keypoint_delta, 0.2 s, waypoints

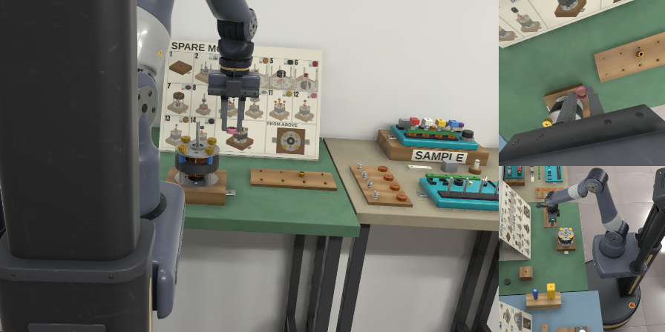R -14 359 1093, 1 100 1, 100 -1 1, 23. Base. Camera 491, 3 38 92, 100 -7 0

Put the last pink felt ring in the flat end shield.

R475470470522501499477501499 B500500500
